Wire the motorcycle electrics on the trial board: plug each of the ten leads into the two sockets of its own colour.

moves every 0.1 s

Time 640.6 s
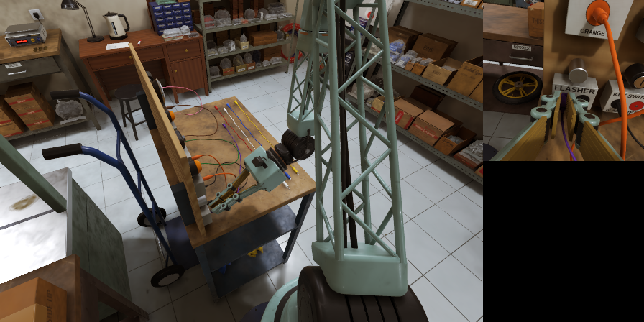C547 R483665349422550462457500590010e549505391

R501500501500501500513
hold
hold
hold
R501499501
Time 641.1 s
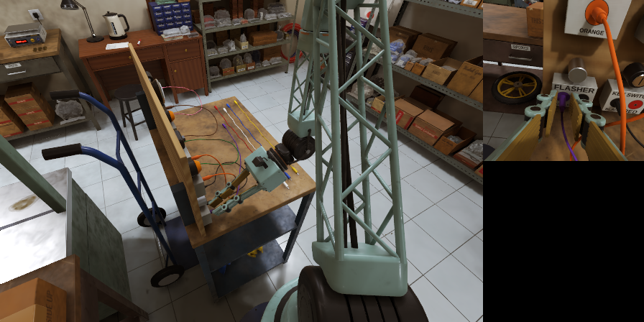C547 R483665349422550463457500590024e550505391

R510495505
R521490511
R534486517
R541484521
R546484524
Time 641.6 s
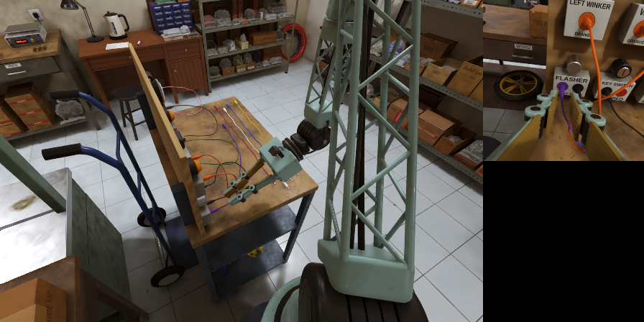C547 R498659357422550464458500591024e562499385

R547484525500499500500
R547486526
R547486526
R547487528
R544488531
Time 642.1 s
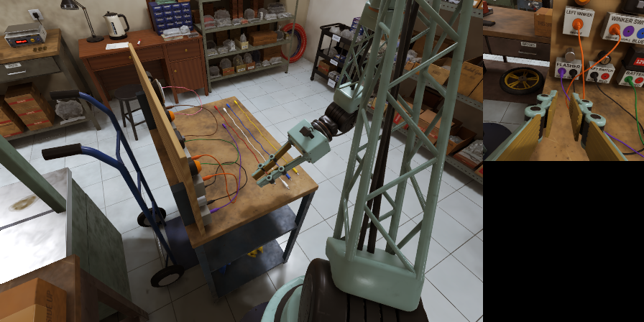C547 R523651371422550463457500590024e579494377

R537487536
R527488543
R512491549
R499496554
R491500556
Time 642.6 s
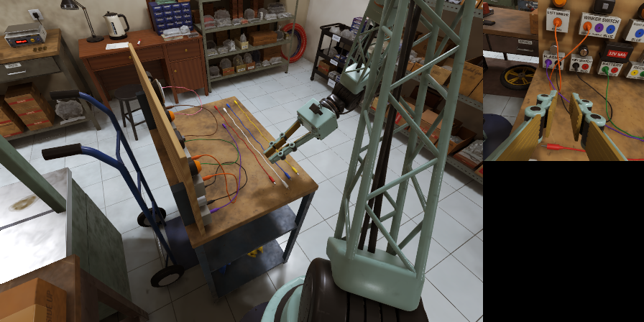C547 R531646394423551462456501590024e582496378

R489502556501502500500
R489504556502504498500
R488504555503505497500
R488506556503507496500
R488506556503508496500
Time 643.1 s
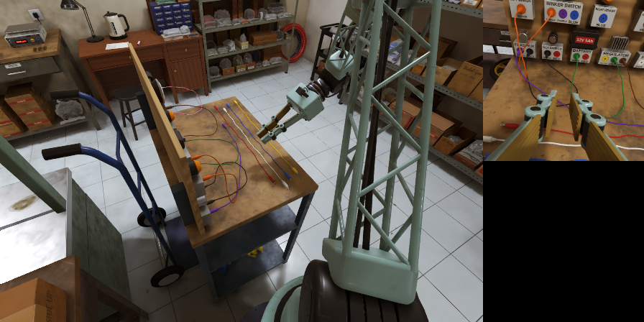C547 R526648423424555466460502592024e575503386

R488507556504508495500
R488507556504508495500
R487507556504508495500
R487509556504508495500
R487511556504508494500
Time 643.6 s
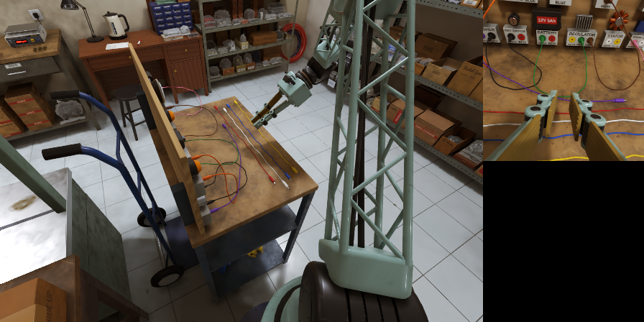C547 R521652451427564475470502595024e569510392

R487511555504507494500
R488512554503507495500
R488515553503507496500
R490516546503506497500
R491515537503505498500
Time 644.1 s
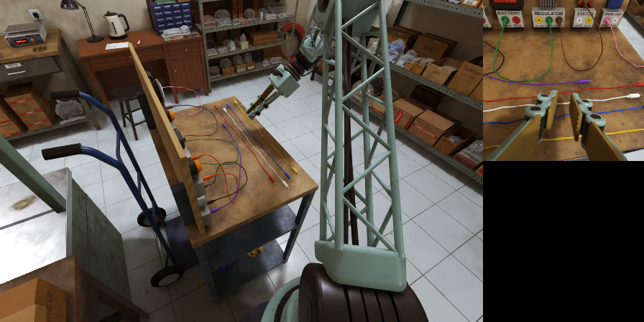C547 R516658476431570482477503597024e563522401

R494513527
R495510518
R497506509
hold
hold
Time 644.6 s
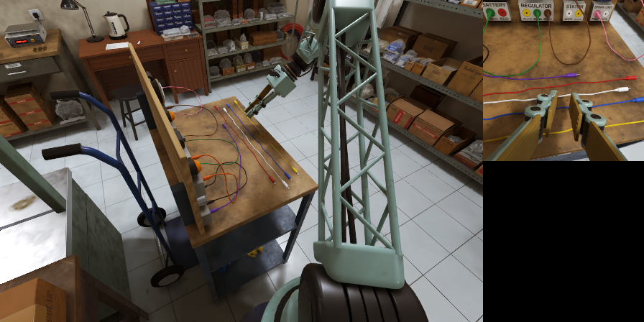C547 R514662483431570485479501598024e562529404

hold
R496501499501505500500
R493502498500509501500
R490501496500513503500
R490503496500515503500
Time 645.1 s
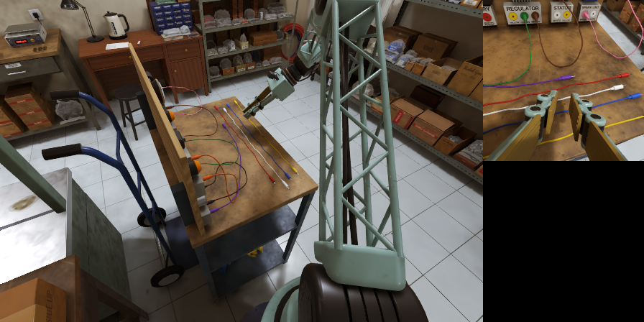C547 R512662482428569493490500600024e562524402

R490503495500516503500
R490502496501516503500
R491503496501516503500
R491502496501516503500
R491502496500516503500
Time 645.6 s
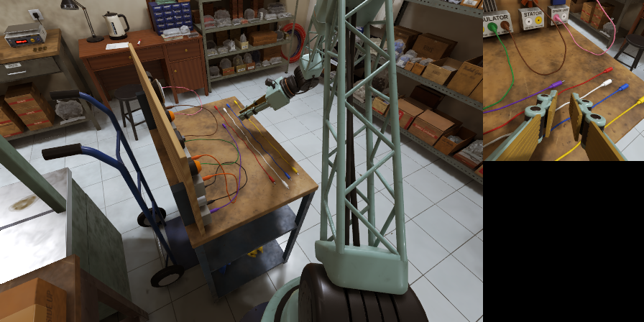C547 R506664480425564515519500598024e561515397

R491503496501516504500
R490503496501516503500
R491503496501516503500
R490503496501516503500
R491504497502516503500
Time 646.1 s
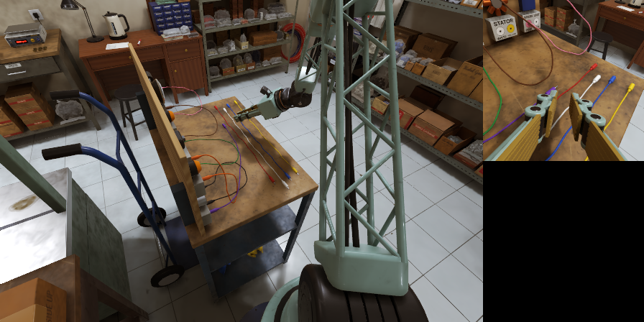C547 R501666478430559540550500587024e557510394

R489503496502515503500
R489504497502516502500
R489504497502516502500
R488504497502516502500
R488505497503516502500
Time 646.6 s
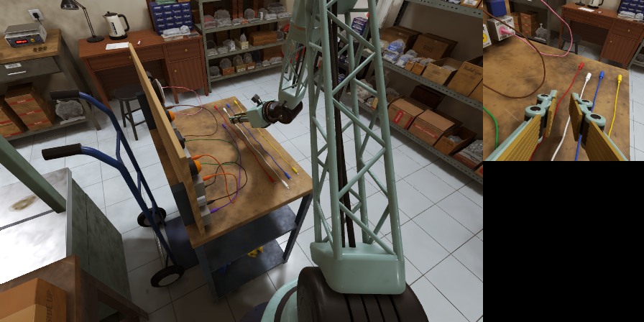C547 R495668476441554560572500570024e546508393

R487506497503516502500
R484508498503515502500
R480510499502513502500
R476515500502508501500
R476519501501504500500
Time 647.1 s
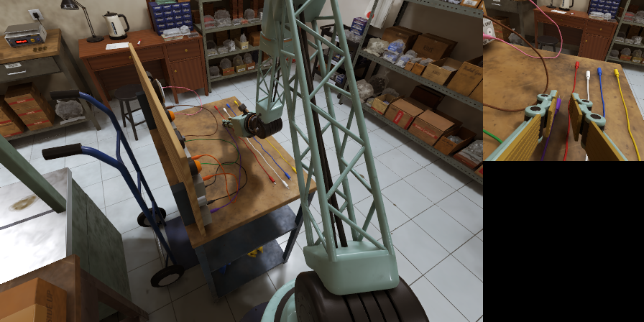C547 R486673475453550573584500554024e529513396

R483518502
R490513502
hold
R499503500
R499502500500500499476
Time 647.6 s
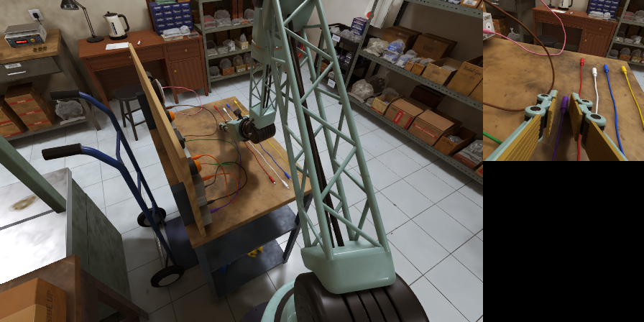C547 R482677476454549574585500553024e524519399

hold
hold
hold
R501502501
hold
hold
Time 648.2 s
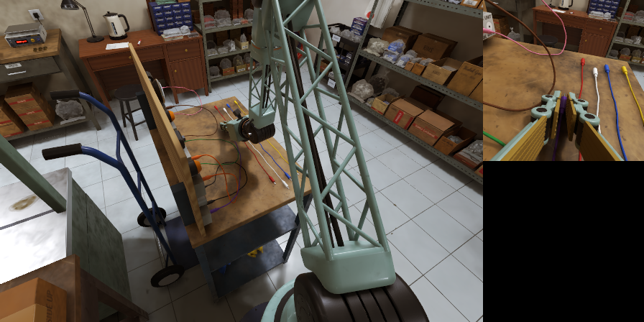C547 R482678476454550574585499553010e523519398

hold
R506490503499499500500
R513477505499497500500
R522462501499492500500
R526456495500487500500
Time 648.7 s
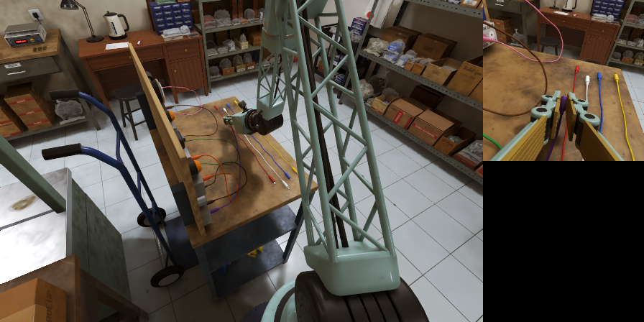C547 R488667476450550571581499558010e530511394

R526458480500483500500
R521463465499480501500
R515468456499479501500
R509472454499478501500
R504475453499477501500
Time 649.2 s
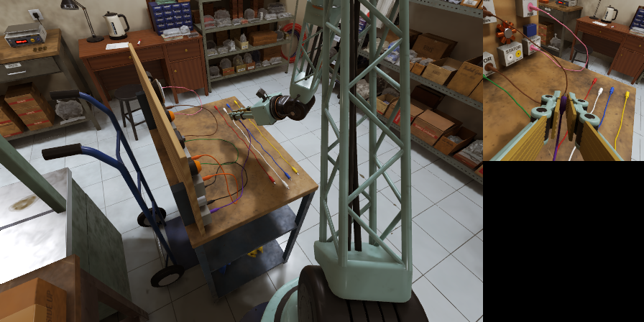C547 R496650458431551551559498581010e551495383

R502476454499477501500
R501477455499477501500
R500478456499476501500
R499478456499477501500
R497478456498477501500
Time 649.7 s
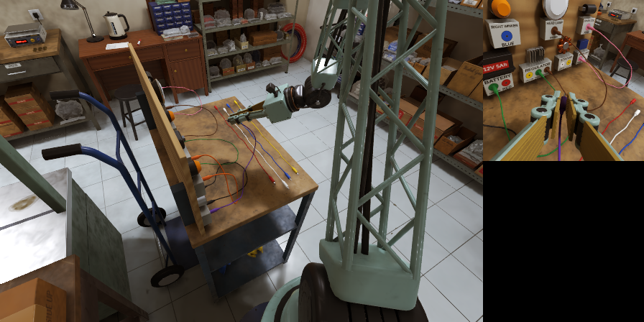C547 R496639437418551526529498596010e560486374

R495478457498477501500
R495478457499477501500
R493478455499477501500
R491478454499478501500
R486480453498478500500
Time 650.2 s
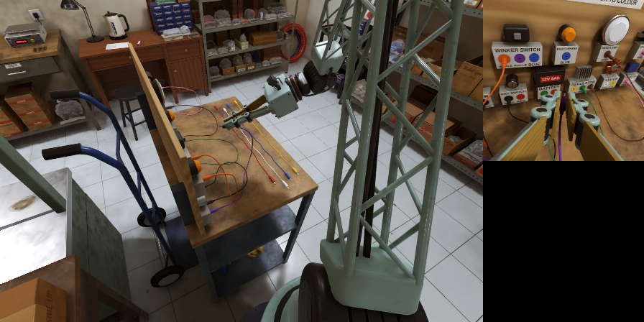C547 R493627412414551492490499599010e559479367

R481482452498478501500
R473489452498478501500
R467498457499480501500
R465507467499483501500
R467512476499487501500
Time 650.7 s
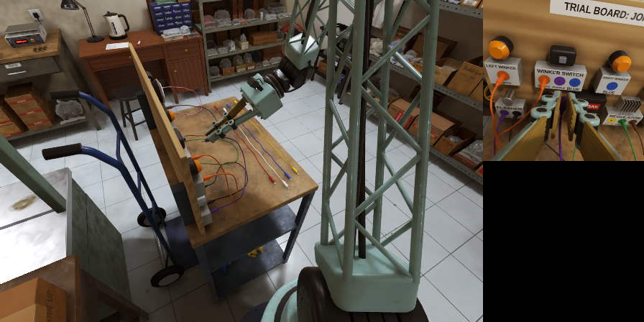C547 R479624393421551467461499592010e546477365

R475512485499493501500
R483510490
R493505495500500500500
R498502498
hold
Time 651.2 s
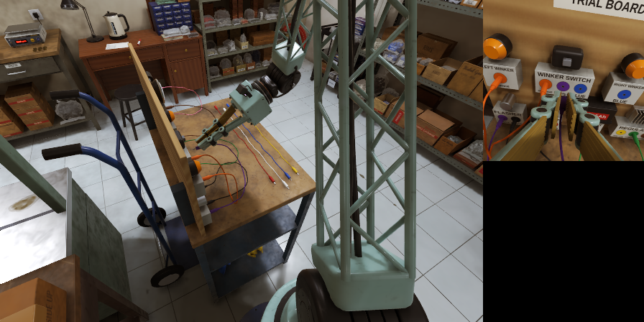C547 R472628388423550461455500589010e539480368

hold
R497499497500497500500
R495499495500494500500
R492499494
R492500496
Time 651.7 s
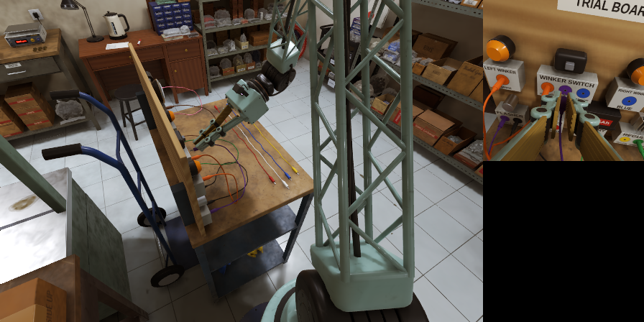C547 R469628386425550457450500587010e537480368

R493500496
R495500497
R496500498
R496500498
R496500498
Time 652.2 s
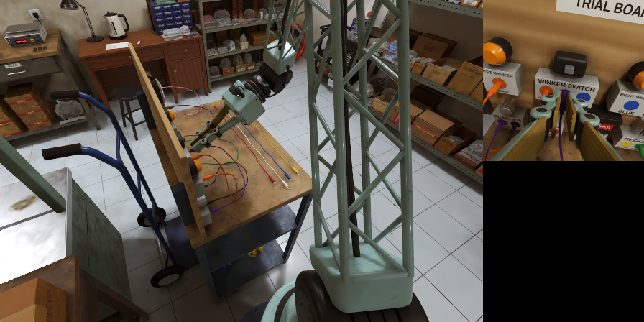C547 R467628385425550457450500587010e535480368

R496500498
hold
hold
hold
R496500498
R493500496499500501500
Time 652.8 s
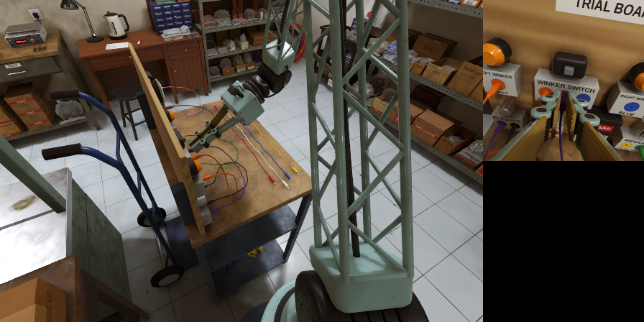C547 R466628385425550457450500587010e534480368

R491500495
R490501494
hold
R494500496
R494500497499499502500
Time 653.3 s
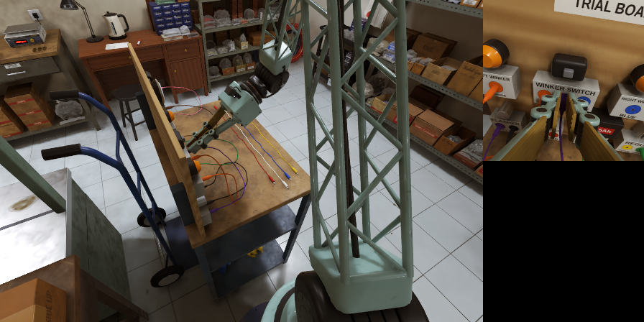C547 R464628384425551457451500587010e532479367

hold
hold
R496500497
R499499498500500501500
R500499499
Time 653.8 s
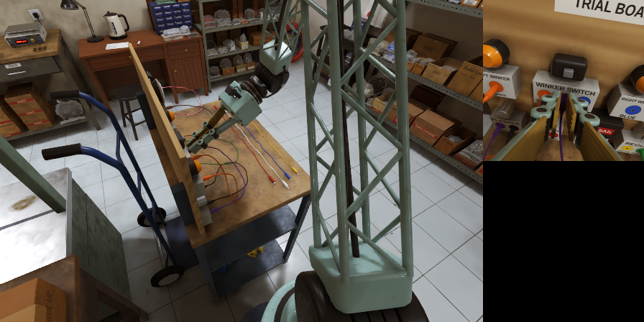C547 R464628384425551457450500587010e533479367

R501499500
hold
hold
R501499500500500500513
hold
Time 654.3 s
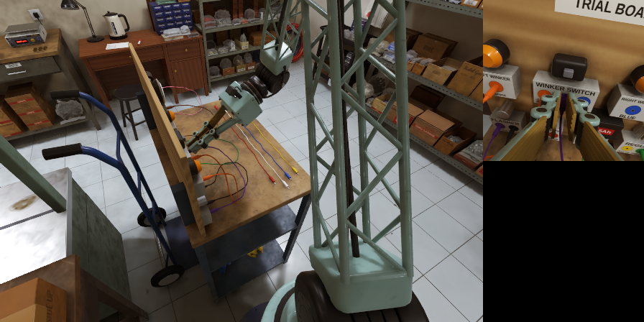C547 R464628384425550457450500587010e533480368

hold
hold
hold
hold
R505497502
R515492507
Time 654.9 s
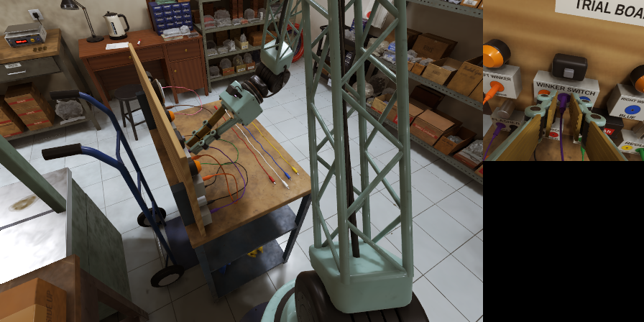C547 R465627384425550457450500587024e534479367

R527487513500499499500
R538486519501497498500
R545490521502496497500
R549499522502495497500
R550508520502495497500
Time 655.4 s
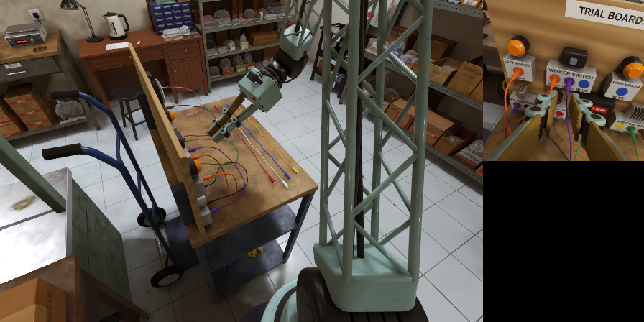C547 R482622392428554456447499585024e545478366

R550516519502494496500
R550519516502494496500
R548523516502494495500
R548525515503494495500
R548525514503494495500
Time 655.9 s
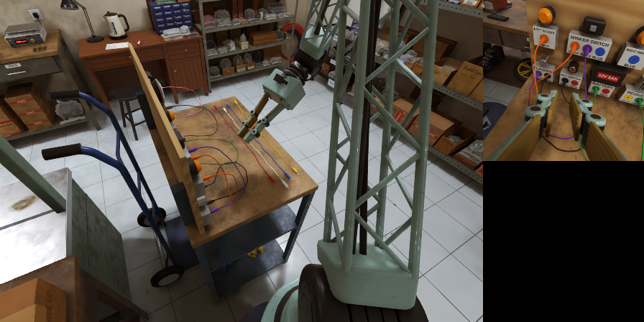C547 R508630401436559451440500580024e556486374

R548526514503494495500
R548527514504494495500
R547527513504494495500
R547527512504494495500
R546529512503495495500
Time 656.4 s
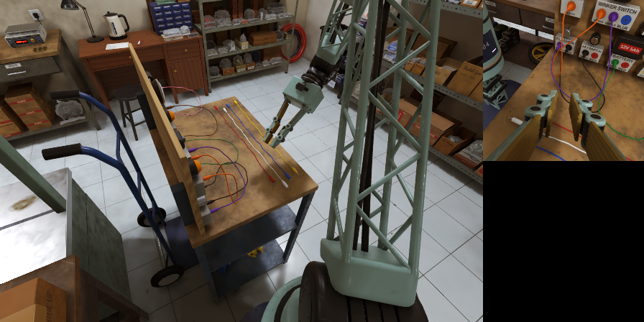C547 R535645409445566449432499573024e568496381

R545529511503495495500
R541529509503495496500
R535526507503496496500
R525523504
R516518501
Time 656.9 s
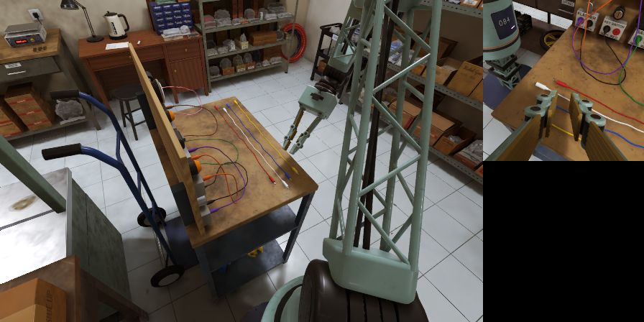C547 R554658413450569448427500569024e577506387

R508513499501499498500
hold
hold
hold
R497501499500495500500
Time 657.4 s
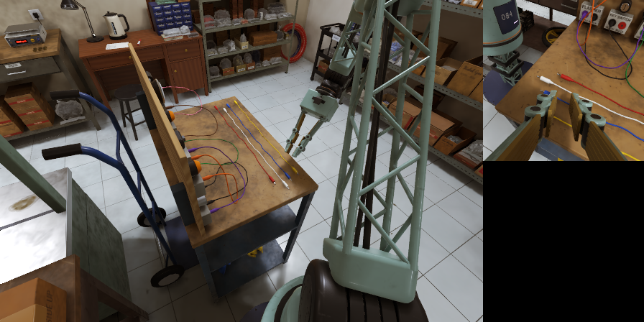C547 R556661413452571448427500568024e578507388

R494502498499491501500
R491504497498487502500
R491503496497485502500
R490503496497484501500
R490503495497483501500
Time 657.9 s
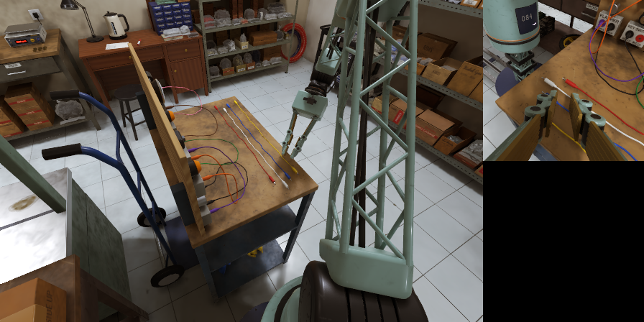C547 R553662411461568438415500553024e570512393

R491504495496483501500
R491504496496484501500
R491503496496484501500
R491503496496483501500
R491504496496483501500
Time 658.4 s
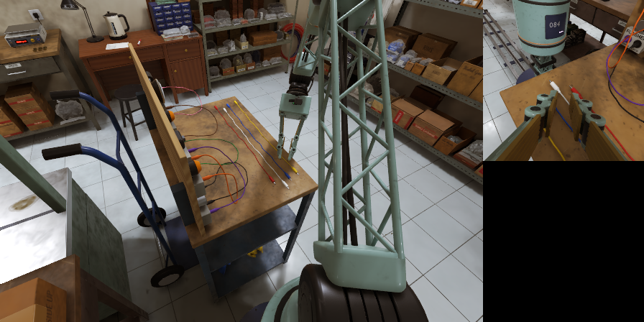C547 R548664409480563425404500526024e556519400

R491503496497484500500
R492504495497484500500
R491504495496484500500
R491504495496483499500
R491504495496483499500
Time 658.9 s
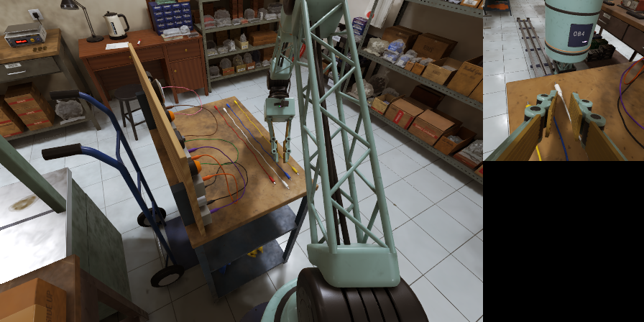C547 R543666407504558418400500495024e541524403

R491504494497483499500
R491505494497484499500
R490504493497484499500
R491506493496484499500
R490507491497484498500
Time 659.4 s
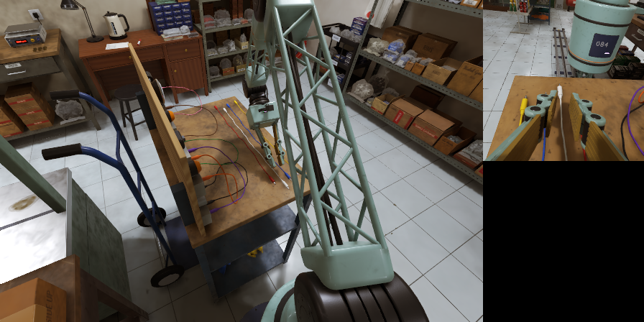C547 R538668403529553420406500466024e524528403

R488509489497486498500
R486514485499491499500
R487520484
R492518487
R496515493
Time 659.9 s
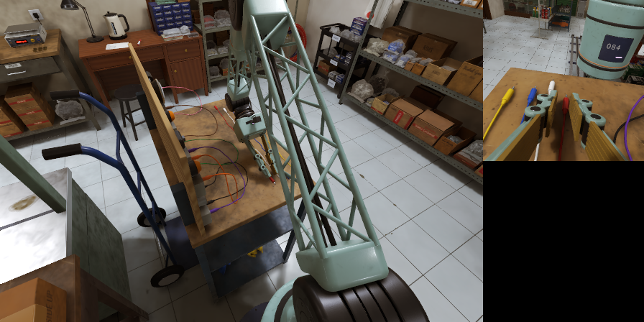C547 R532676397541550424412501453024e511532403

R499507497
R500502499
R500502499501500500476
R501502499500500500500
hold
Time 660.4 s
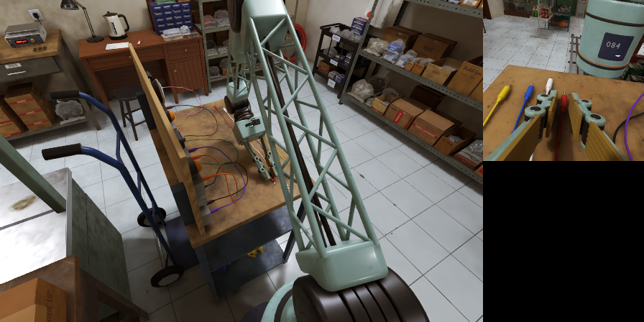C547 R532677396541550423411501453023e511533404

R501502500
hold
hold
hold
hold
R510493505501501500500
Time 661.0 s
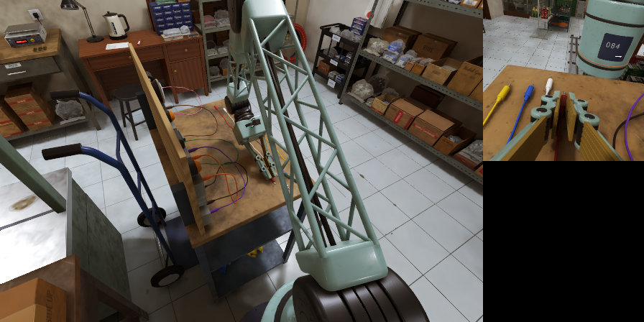C547 R532678396540549423411500454010e511533404

R520485511501504500500
R528474516501511501500
R528469518500517500500
R521466517499520500500
R510466516499520500500
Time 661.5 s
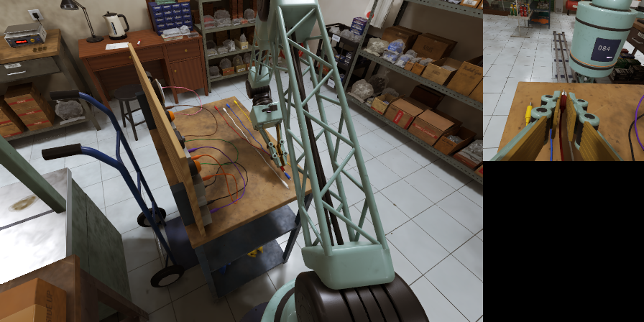C547 R543665403523551417404501473010e530526403

R496468514499520500500
R485472512498520500500
R479476510498520500500
R476479509498521500500
R475481509499522501500
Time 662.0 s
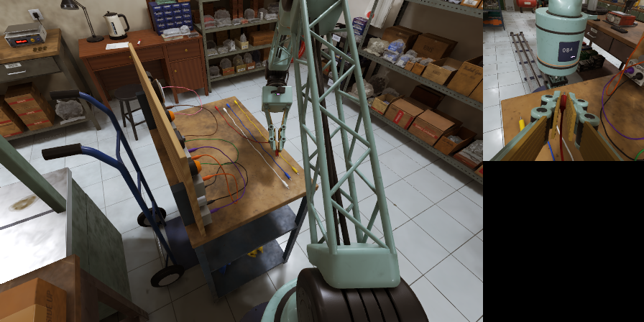C547 R538652409498551414400501503010e542521401

R476483509499522502500
R476483509499523502500
R475483509500523501500
R474484509500522501500
R473485509500522501500
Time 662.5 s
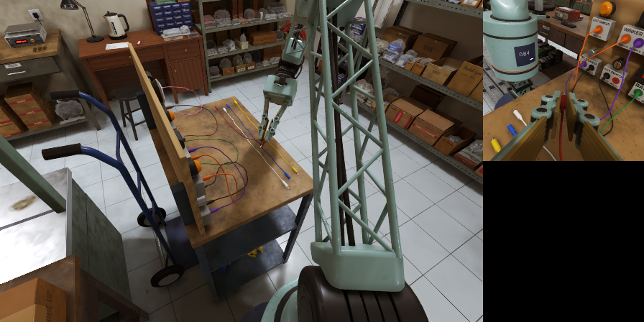C547 R524642414464551422409501542010e551515398

R472487509500522501500
R472488509500522501500
R469495506501522501500
R468503503501522501500
R467513495501522501500
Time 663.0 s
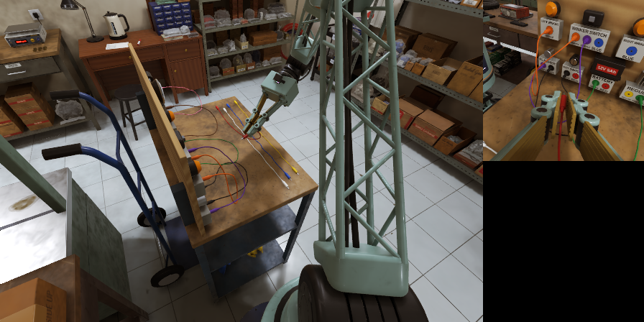C547 R511638417441551437428501569010e555506391

R467520489501522501500
R465524482501520501500
R463527478501516500500
R460529476500509499500
R459530474
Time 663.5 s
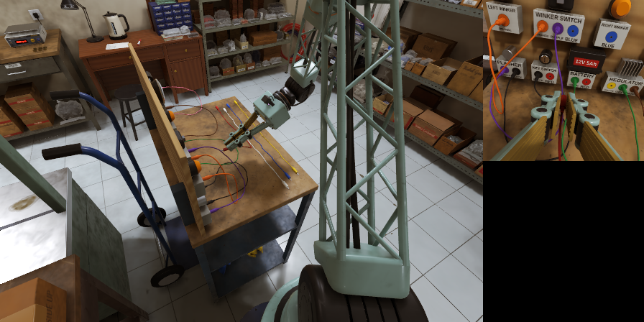C547 R491651408423549460454500589010e553503390

R460530470
R465529466501500499500
R474523464
R483517465
R490510472
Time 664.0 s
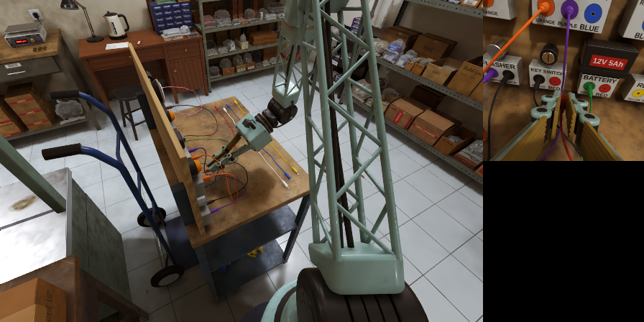C547 R476664391423550461455499589010e541508393

R495506479
R498503489
hold
hold
hold
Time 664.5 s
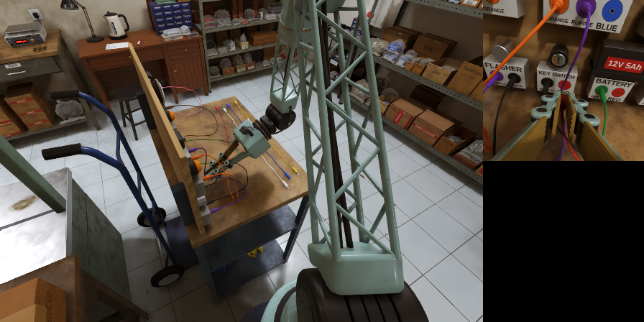C547 R474665386423551461454500589010e540508393

R511497505
R524494512
R538490519
R544489523
R548487526
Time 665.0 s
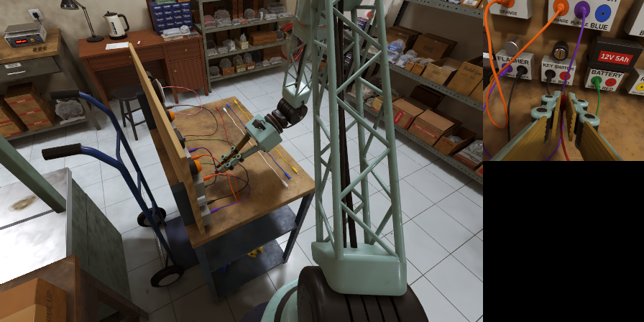C547 R485663392423551461455499589010e551506392

R548487527
R546487529
R541489532
R517494532
R488500527
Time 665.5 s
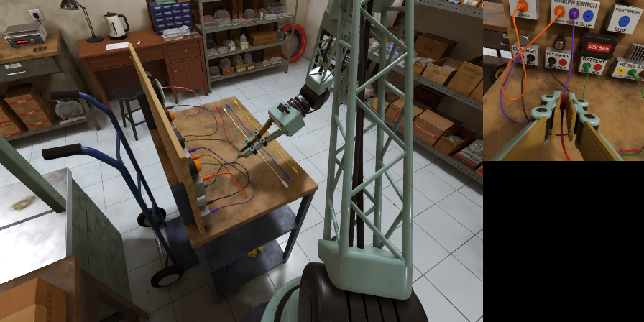C547 R508656408423550460454500589010e564507391

R463507509
R452511491500501500500
R448513478
R449513474
R452512471
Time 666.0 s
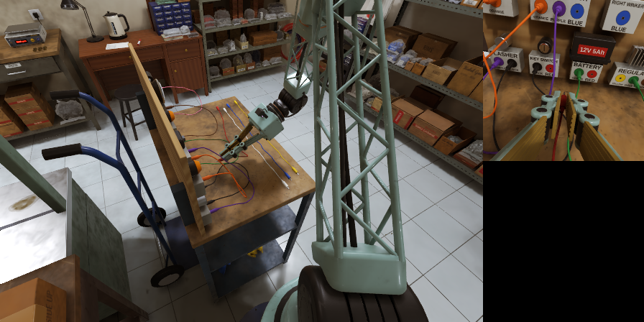C547 R486661404423550460454500589010e549509394

R456511469
R470509467
R485506466
R498502471
R503500479
